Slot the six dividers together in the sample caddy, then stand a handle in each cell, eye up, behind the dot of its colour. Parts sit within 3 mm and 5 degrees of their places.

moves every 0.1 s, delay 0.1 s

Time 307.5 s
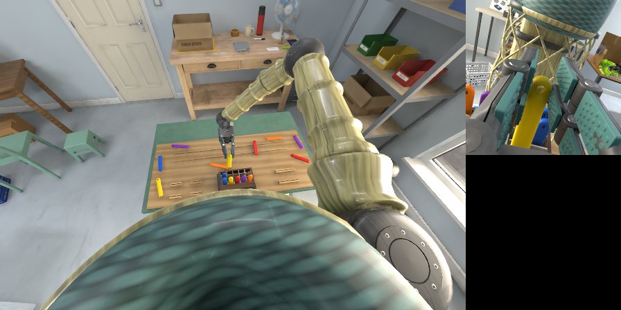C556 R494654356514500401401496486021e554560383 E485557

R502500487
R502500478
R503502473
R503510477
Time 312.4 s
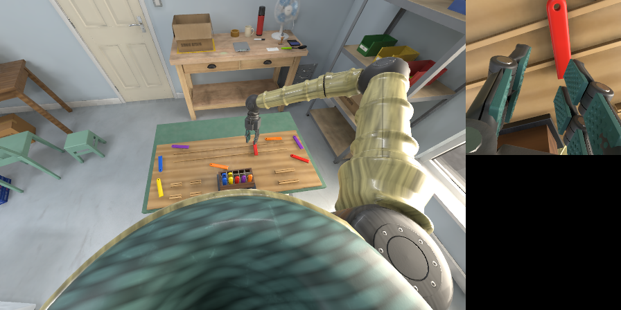C556 R529686405503597478593489464036e613566367 E485557

R513507524515470506500e515500491
R509506516511479503500e510501494
R505504509507487501500
R501502504504494501500
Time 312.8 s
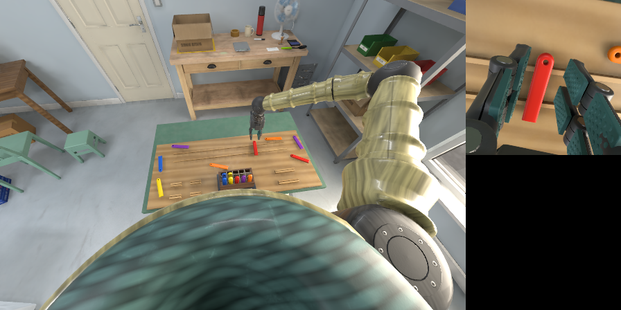C556 R534690415500600498600500501036e619568363 E485557

hold
hold
R500499500
hold
hold
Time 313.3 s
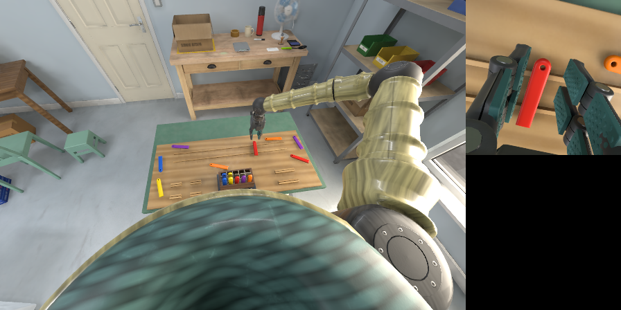C556 R534690415499600500600501505036e620568362 E485557

R500505499
R500511499
R500520500
R500525500
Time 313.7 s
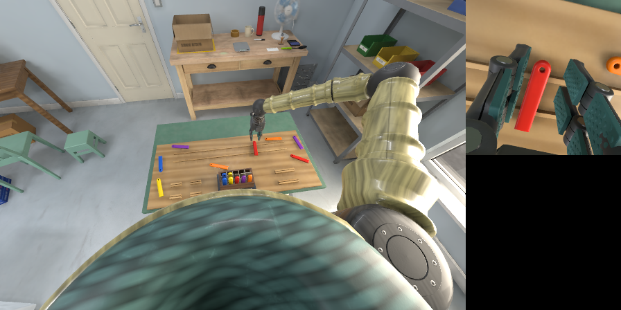C556 R535694415500600500600500504036e620569363 E485557

R500524500e493513504
R500519500
R500510499
R499503499
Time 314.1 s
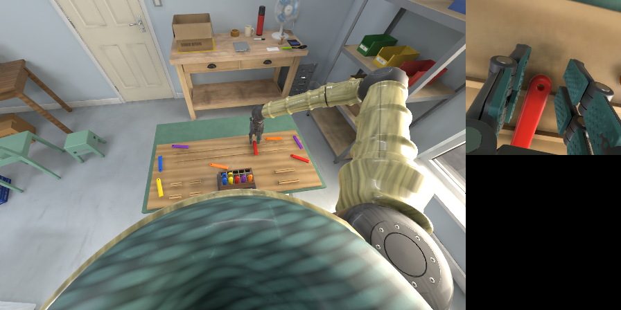C556 R535703415500600500600500504036e616573365 E485557

hold
hold
R500501499500500500463
hold
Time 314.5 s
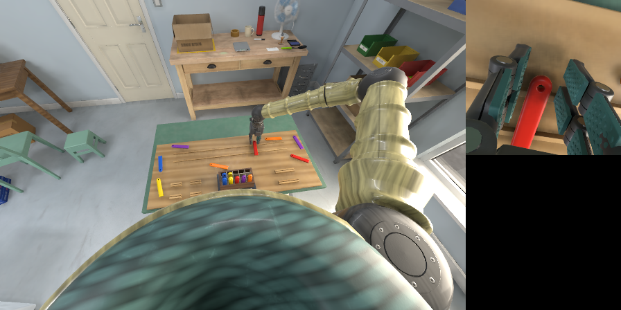C556 R535703415500600500600500504036e616573365 E485557

hold
hold
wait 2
R499495500
R499487499e505494497
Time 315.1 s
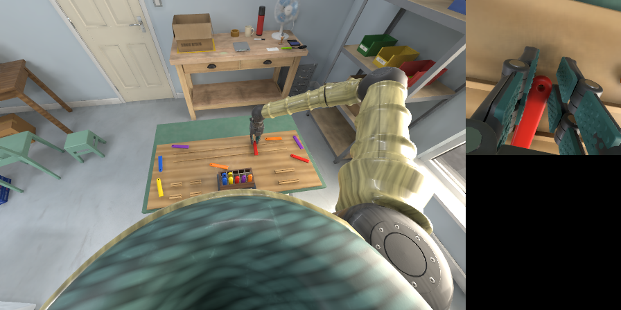C556 R535703415500600500600500504021e616573365 E485557

R499475498499502499500e508491496
R498468496497506499500
R495471491493513498500
R491479485489520497500
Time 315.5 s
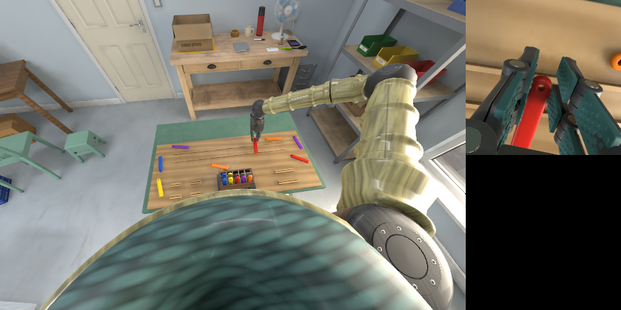C556 R534693414500600497600499498021e619570364 E485557

R488483481485528494500e488497507
R487485477483533491500
R486486475482535489500
R485485474482535486500e478498512
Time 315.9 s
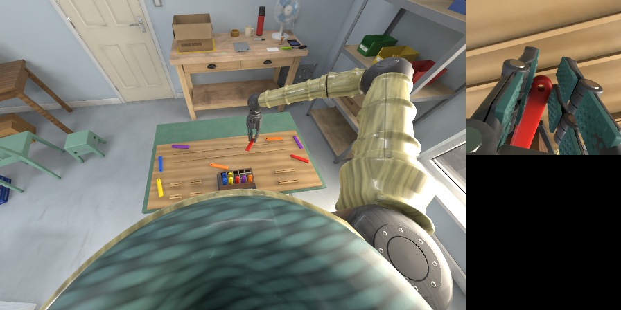C556 R530685405504597474589485457021e615567366 E485557

R485485474482535483500e477499512
R485485475483534481500e478499511
R485485475483532479500
R485485474483530476500
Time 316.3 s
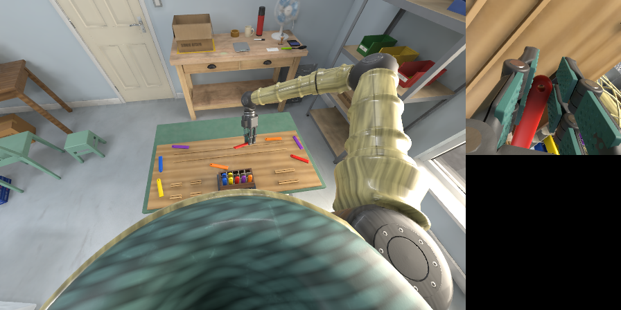C556 R524679394507585448550452428021e606566370 E485557

R485485475484528474500
R485484476484527472500e474498510
R485484475484526470500e475500509
R486486475485523469500e473499509
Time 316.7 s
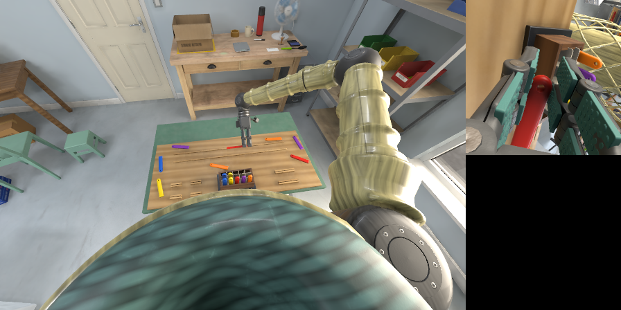C556 R517672384511566426494426433021e595564375 E485557

R486485475485521467500e471497509
R486485475485519466500e471496508
R485484476486516465500e469497508
R486484476486513463500e469498507
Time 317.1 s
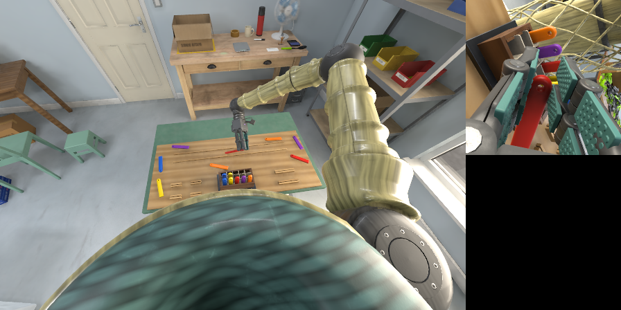C556 R511666373512542410440431460021e583562379 E485557

R486484476486511462500e465497507
R486485476486509463500e465497506
R487486479487506466500e468496504
R489489482489503471500e472498503
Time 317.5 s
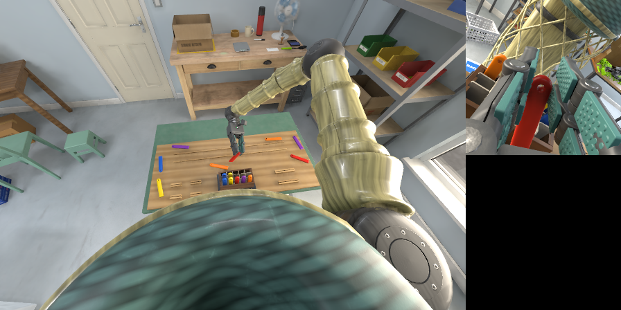C556 R505659363514514402406470483021e569561381 E485557

R492492487492501479500
R496495492495501487500
R498498496498501494500
hold
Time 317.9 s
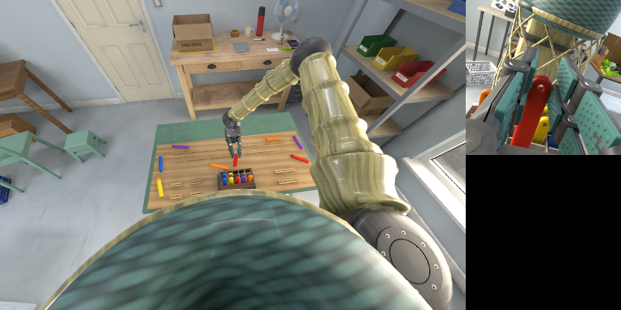C556 R503656358513500401401495487021e559560382 E485557

hold
R501500494
R502500487
R503500478
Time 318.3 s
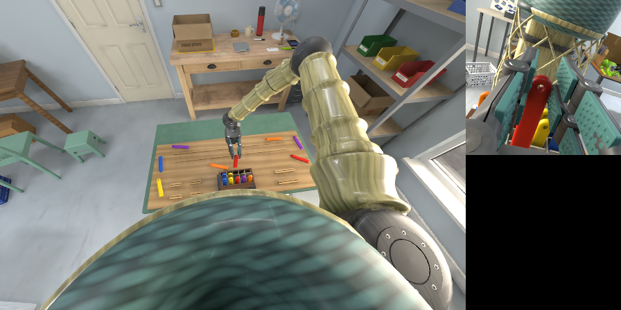C556 R503656356513500401401496487021e559559382 E485557

R503502472
R502509477
R502518486e500512501
R501527494e496522502
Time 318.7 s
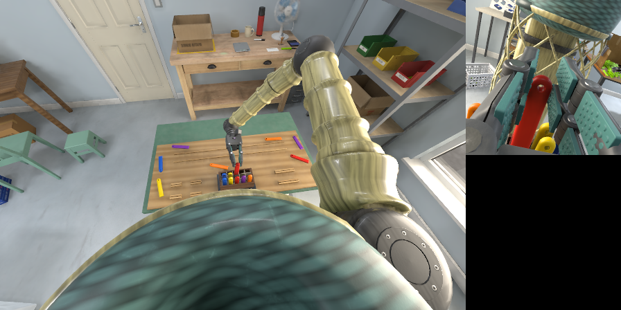C556 R504659346513500401401495487021e561559382 E485557

R501533499e493526502
R500532500
R499528499
R499522499
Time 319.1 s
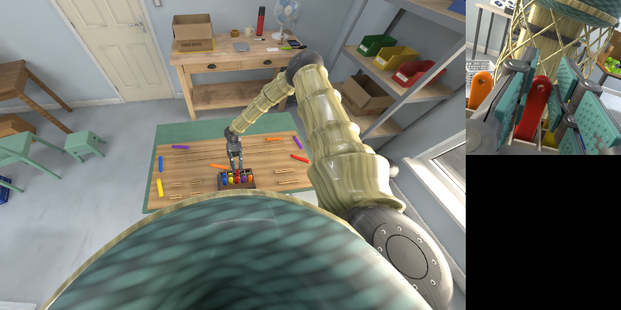C556 R504672345513499401401495487021e558569383 E485557

R500516499
R500509500
Re501505500
hold
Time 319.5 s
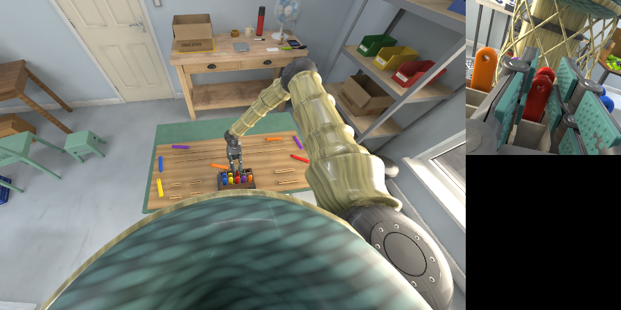C556 R504678345513500401401496487021e555575383 E485557

hold
R500500499500500500510
R500500500500500500505
hold
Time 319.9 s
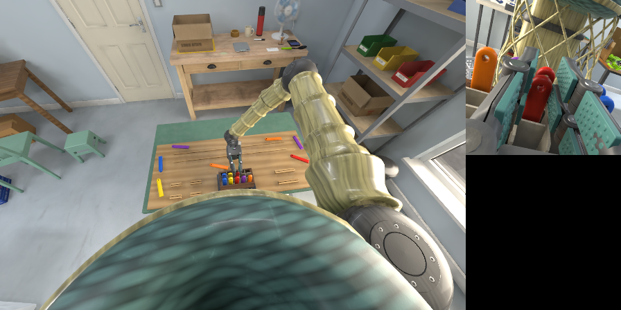C556 R504678345513500401401496487025e556575383 E485557

hold
hold
hold
R499493499
R500486499
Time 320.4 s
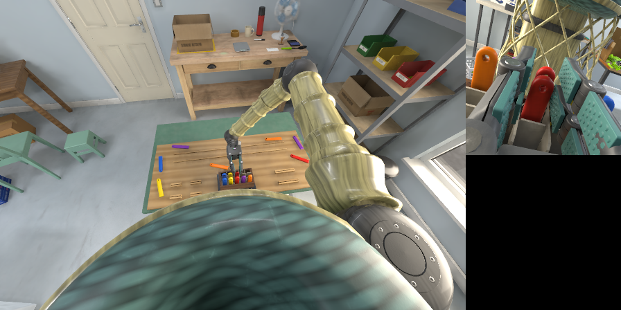C556 R504678345513500401401496487026e556575383 E485557

R500478500
R499474501501500500510
R493481504503500497500
R485492508507500493500e489485500
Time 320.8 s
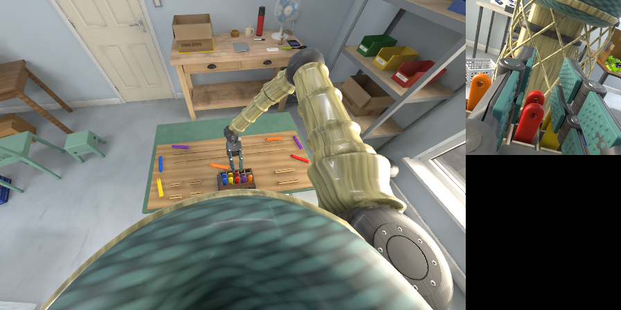C556 R504668346513501401401496487032e558568383 E485557

R473502514512501489500
R461508521518502484500
R452512525523504480500
R447513528525506479500
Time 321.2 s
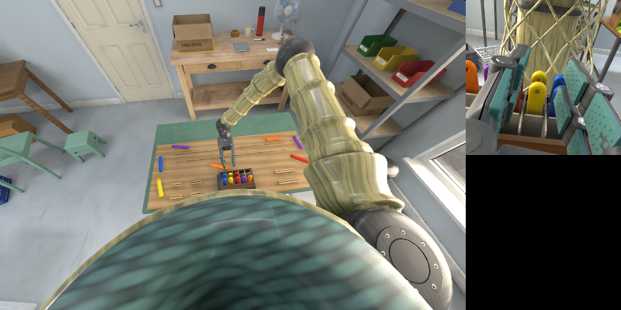C556 R490670353513519403402519490036e546560383 E485557

R446513529526509479500e446476490
R446513530527511480500e449476487
R447513531527513481500
R445513531527515482500
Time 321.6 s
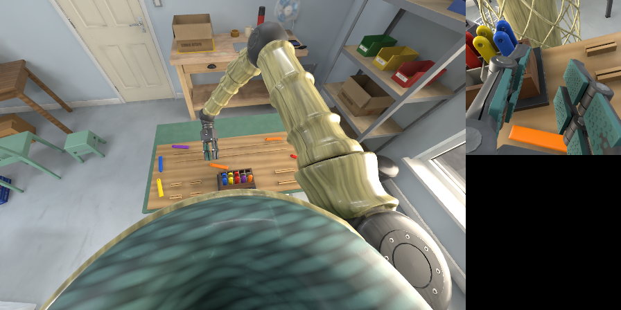C556 R467676366512551415414547516036e523550378 E485557

R445513530526517483500
R445513530526519485500
R446513531526521487500
R447513531526522488500e453495475
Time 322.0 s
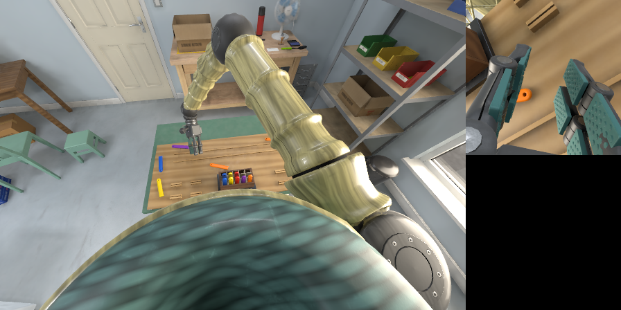C556 R443682380509577437436553556036e498544369 E485557

R446513531526523490500e466502482
R446513531525524492500e478509489
R446513531525525495500e481514492
R447513530524525497500e478517490
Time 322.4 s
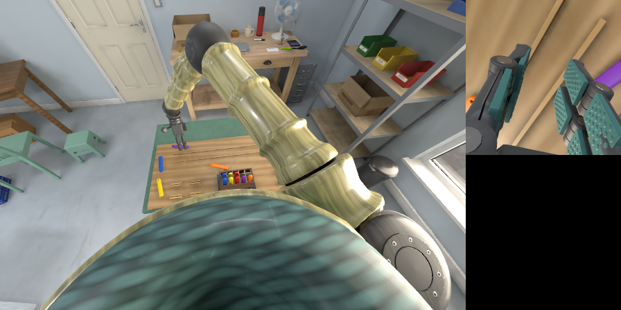C556 R420687394505594466470534589036e483545361 E485557

R451511528522523499500e479517489
R458510523519520500500e482518490
R471507517514515501500e484512490
R484504510508509502500
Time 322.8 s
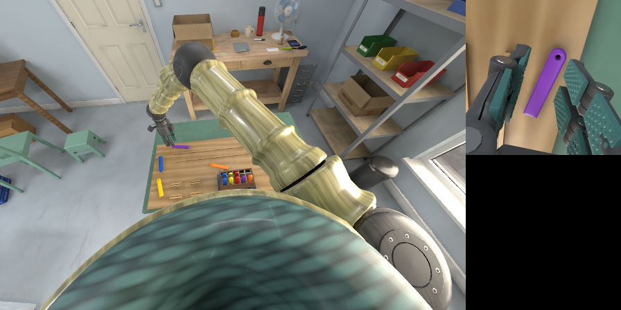C556 R400692405501600494501506600036e474553357 E485557

R493502505504504501500
hold
R500500500
hold
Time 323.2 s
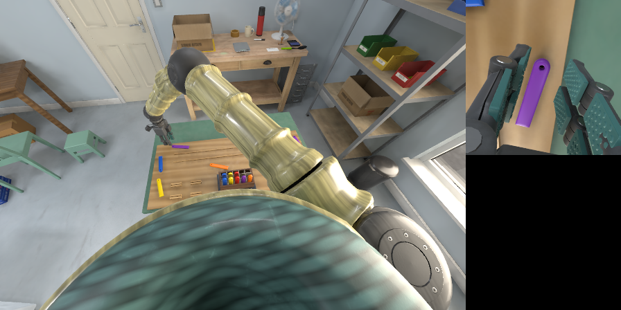C556 R397693407501600499507501600036e470556354 E485557

R500501500
R500505500
R500510499
R500520499
R500527500
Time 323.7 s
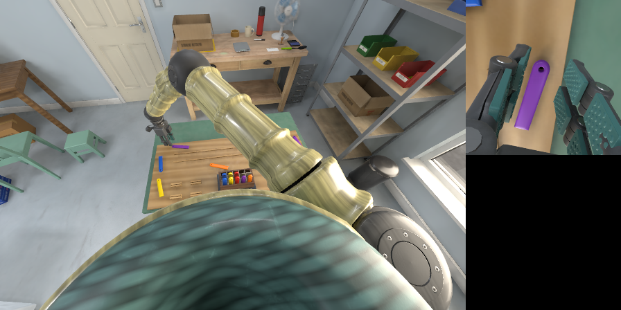C556 R397695407500600499507501600036e469557354 E485557

R500525500501500501500
R500519500
R500510500
R500504500
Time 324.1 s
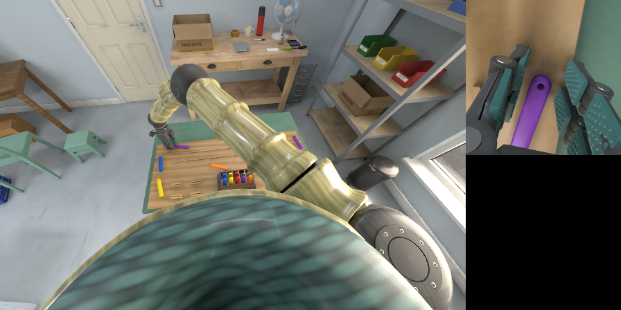C556 R397705407500600500507500600036e468566354 E485557

hold
R501501500500500500464
hold
hold
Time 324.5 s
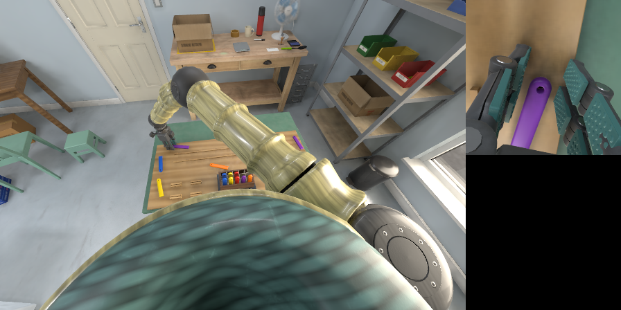C556 R397706407500600500507500600035e468567354 E485557

R500501500
hold
hold
R500495500
R501487500e504488503
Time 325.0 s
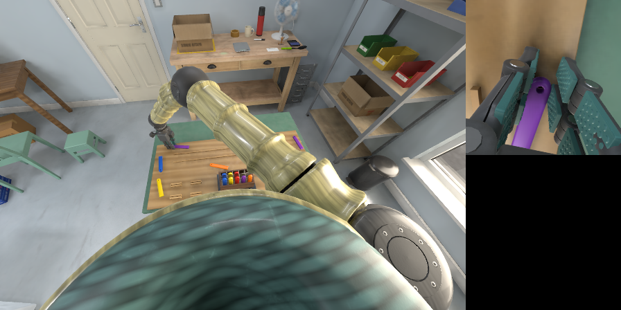C556 R397706407500600500507500600021e468567354 E485557

R504475499499499500500
R509468496496497499500
R519471491492492499500
R530478486487486499500
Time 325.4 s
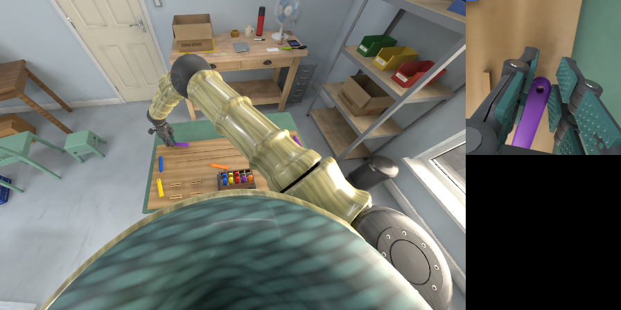C556 R399697407500600498505502600021e471558356 E485557

R542482483483481500500e546487528
R550483480479478501500
R554483477477477503500
R555482476476476505500
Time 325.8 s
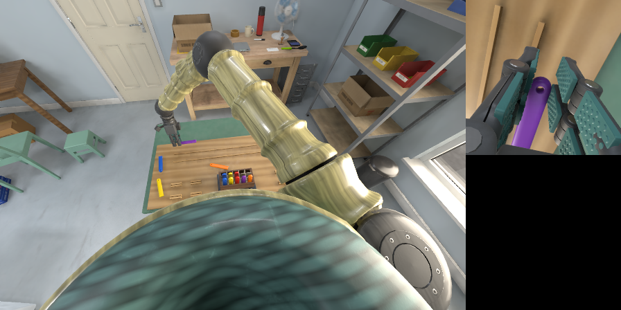C556 R415688399503597477479523595021e488550366 E485557

R554482477476477507500e560509526
R554483477475478508500
R555483477475479510500
R554482477475480512500
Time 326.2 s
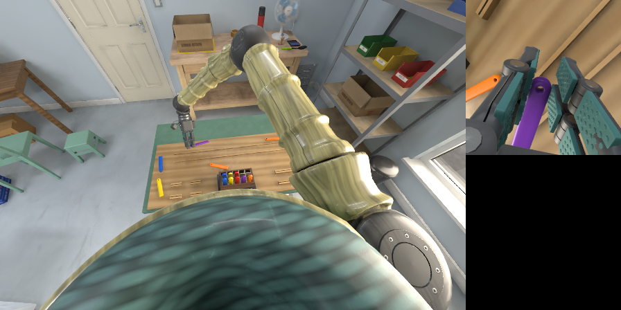C556 R439680389507585447446548569021e513551376 E485557

R554482477475482513500e554517512
R554482477475483514500e553520510
R554483478475484516500e554522507
R554483478475486517500e551524505
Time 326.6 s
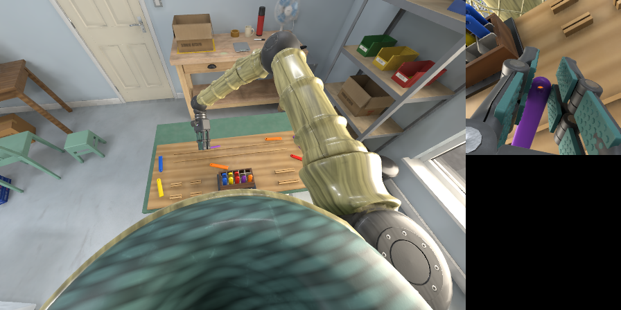C556 R462672379510563423421552533021e537557382 E485557

R554482477474487518500e551524502
R554481477474489519500e553525499
R554482478475491520500
R553483478475493520500
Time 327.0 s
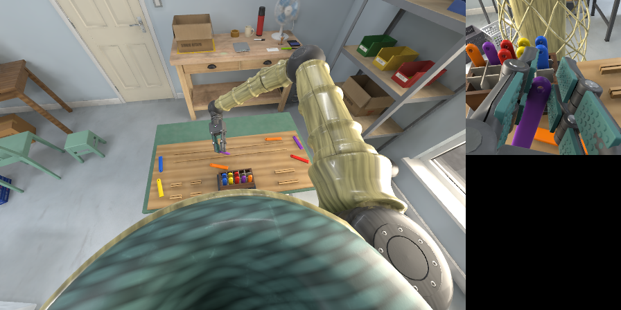C556 R485664369512535407406533500021e560566383 E485557

R549483480476495519500
R541486483479497516500e541522491
R528490489486498511500
R518495493491499507500
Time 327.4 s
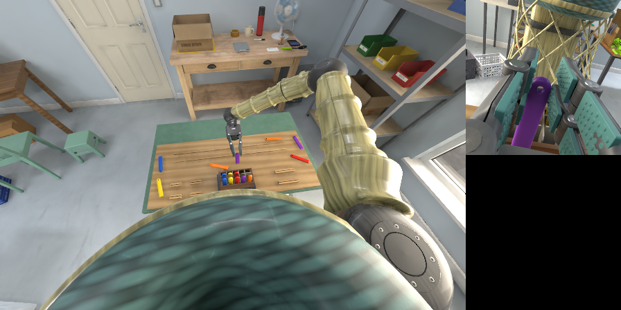C556 R506657361513507401401503487021e580575380 E485557

R508498496
R502500498498500501500
hold
hold
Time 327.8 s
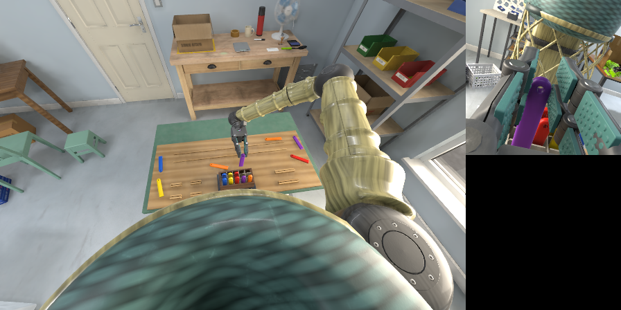C556 R511656359513500401401496487021e585577378 E485557

R500499494
R501499487
R503500478
R504503473501500499500e510501497
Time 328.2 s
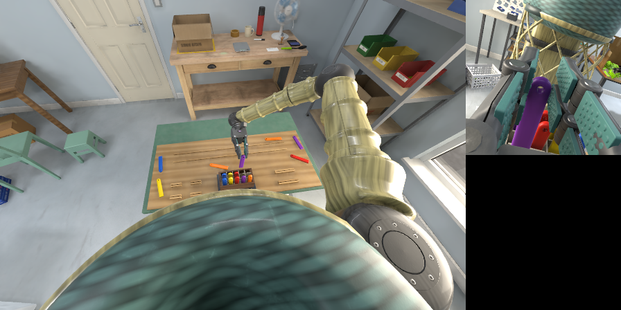C556 R511656356513499401401496487021e586577378 E485557

R503510477
R502519486
R501527494
R500532499e491522501
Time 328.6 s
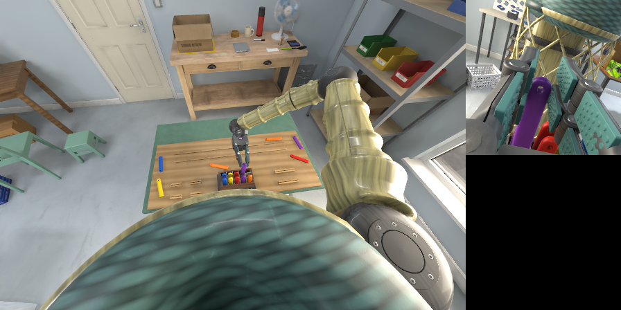C556 R512660347514500401401496486021e588579377 E485557

R500532500e490522501
R500527499e490518501
R500520499e494513500
R499514500e495509500
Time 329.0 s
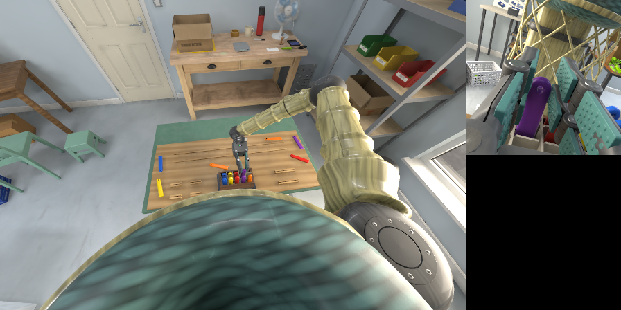C556 R512673346514500401401496487021e584587378 E485557

R499508500e497506500
hold
hold
hold
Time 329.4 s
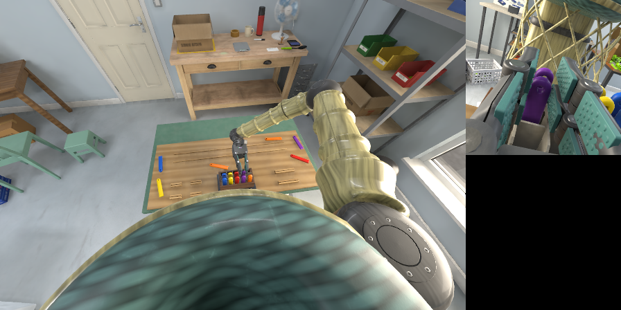C556 R512677347513500401401497487021e583590378 E485557

R500500500500500500510
R500500500500500500505
hold
hold
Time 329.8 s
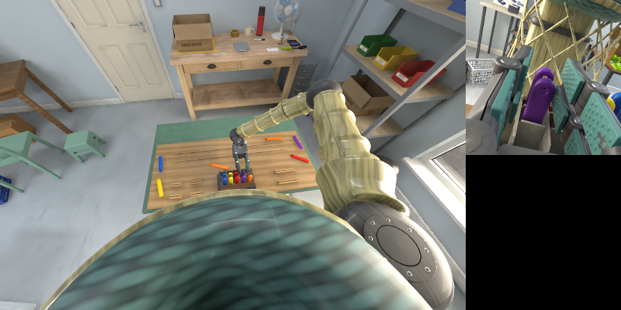C556 R512677347513500401401496487027e583590378 E485557

hold
hold
hold
hold
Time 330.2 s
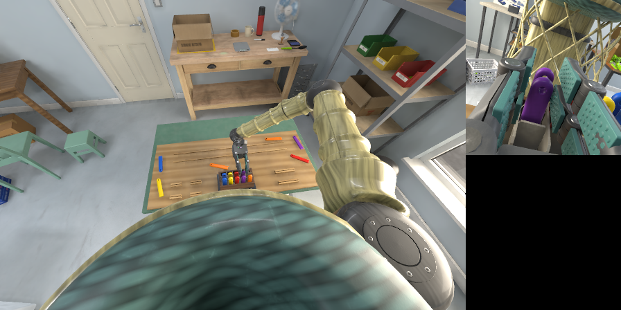C556 R512677347513500401401496487026e583590378 E485557

hold
hold
hold
hold
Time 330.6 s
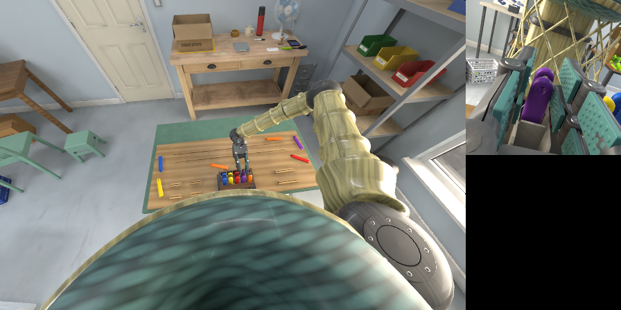C556 R512677347513500401401496487026e583590378 E485557

hold
hold
hold
hold
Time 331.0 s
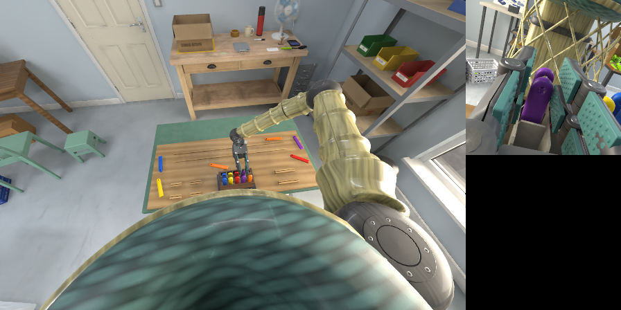C556 R512677347513500401401496487026e583590378 E485557

hold
hold
R499494499
R499486499
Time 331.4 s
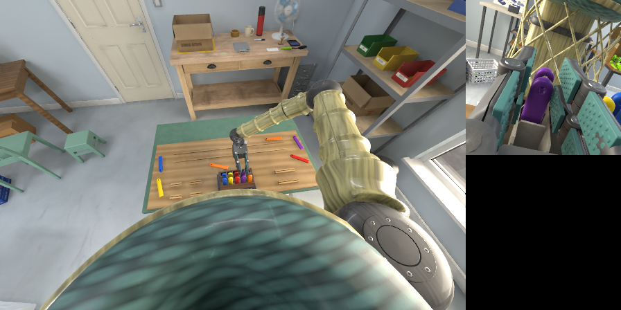C556 R512677346513500401401496487026e583590378 E485557

R500477500
R500473500500500501510
R498479501501500505500e511488498
R495490502502500511500e510499497
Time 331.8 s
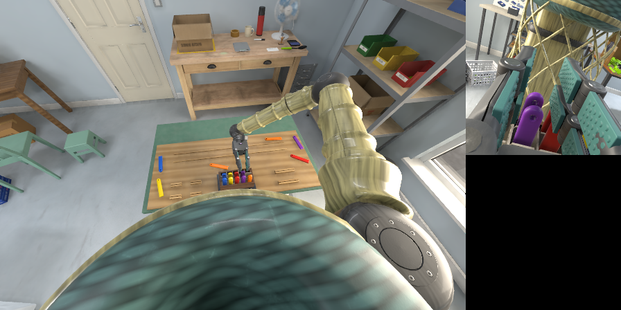C556 R512667347513501401401495486032e585584378 E485557

R491497504504499520500e508505497
R488500505506497529500
R485501506507496536500
R483501507508494540500e509510496
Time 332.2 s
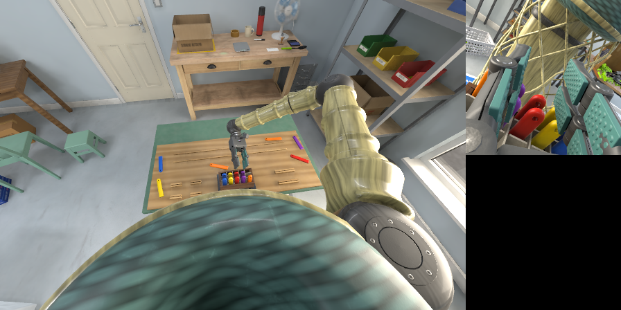C556 R508667348514513402409462482036e589585376 E485557

R482502508509491541500e508511496
R483502508509489540500
R483501508509487539500
R483501507509485539500e503507498
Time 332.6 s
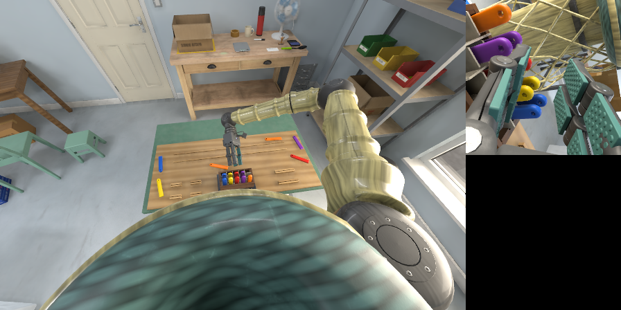C556 R501667352514534407451421464036e592588375 E485557

R482501507509483538500e502509498
R483501507509481537500e502508498
R483501508509479536500e500506499
R483502508509478535500e500506499
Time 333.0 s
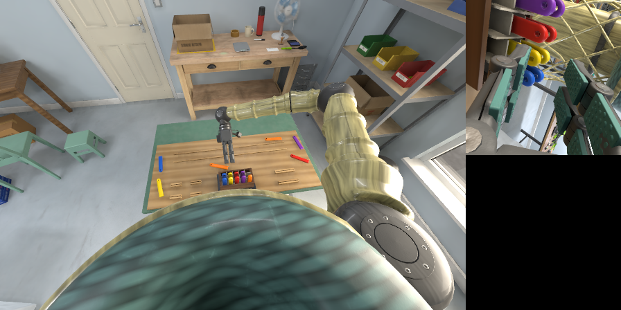C556 R493668356512554417512416447036e593591374 E485557

R482501508510476533500e498504500
R483501508510474532500e498504500
R483501508510472530500e495504501
R483501508511470529500e495503501
